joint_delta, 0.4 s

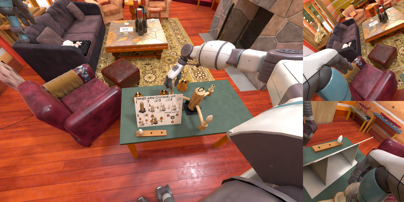R joints 73 61 -80 76 -63 70 89, 632 -435 855, -3 -4 -100, -6 100 -4, 22, tips 22 36 153, 33 78 154, 9 79 154. L joints 83 34 -36 111 50 -113 46, 687 166 1336, 0 0 -100, -100 0 0, 119, tips 22 14 152, 30 -130 154, 6 -130 154. Torso joints 542. Base. Camera 129 -31 1511, 54 -25 -81, -42 -91 0

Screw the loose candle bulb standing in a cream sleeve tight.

R475592479644400208919502t500499500i500501500m500501500 L501500499499499500500500 B500500500
